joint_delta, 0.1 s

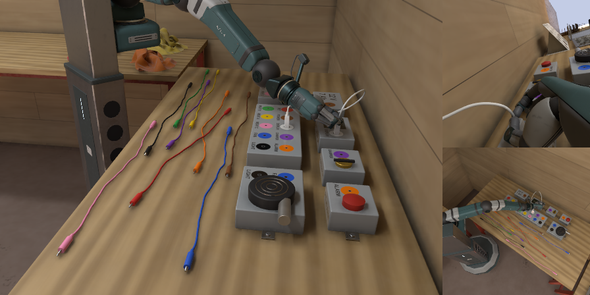R joints 84 81 44 -13 72, 193 -861 78, 64 -61 -46, -68 -73 1, 0, tips 18 37 105, 20 51 107, 7 45 63. Torso joints 681. Base. Camera -601 -1399 481, 54 70 -46, 79 -61 0

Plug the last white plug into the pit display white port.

R501515486505500501t501515492i502487491m500500501 B500500500
